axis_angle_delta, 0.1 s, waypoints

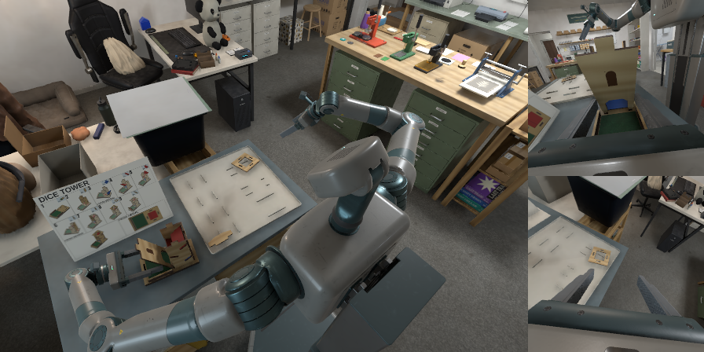R 619 -357 300, 61 14 -78, 32 -94 8, 102. L 522 383 75, -19 -96 -19, -98 19 0, 87. Base. Camera -95 356 1087, 52 -42 -75, -61 -79 2

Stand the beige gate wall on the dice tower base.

right position: 0.0 -0.1 0.0; rotation: -0.04 -0.20 0.98 0.5
left position: 0.0 -0.3 -0.4; rotation: 0.38 0.91 -0.14 0.2; gripper: 7.7
base: 0.0 0.0 0.0
